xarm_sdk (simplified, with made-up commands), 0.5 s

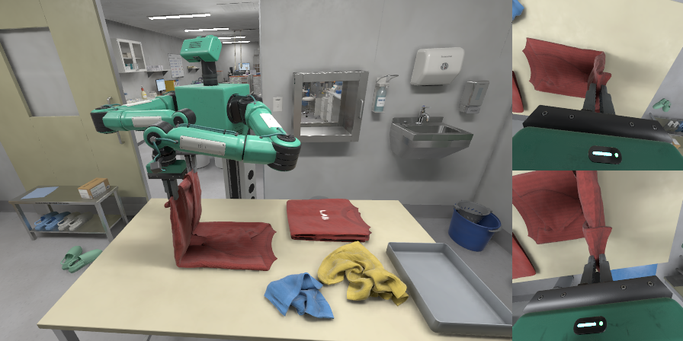R 370 143 289, 0 1 -100, 48 -88 -1, 8. L 552 242 289, 0 0 -100, 47 -88 0, 9. Base. Camera 958 846 679, -76 -50 -42, -54 84 -4
right.set_servo_cartesian([369.6, 142.6, 289.4, -179.6, -0.1, 28.8])
right.set_gripper_position(66)
left.set_servo_cartesian([552.0, 242.3, 289.4, 179.9, 0.2, 28.3])
left.set_gripper_position(66)
base.move(0.0, 0.0, 0.0)

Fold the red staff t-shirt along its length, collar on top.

right.set_servo_cartesian([378.1, 125.3, 288.9, -179.7, 0.0, 28.3])
right.set_gripper_position(55)
left.set_servo_cartesian([561.7, 223.0, 290.1, 179.9, 0.3, 27.8])
left.set_gripper_position(60)
base.move(-7.4, 14.0, 0.4)
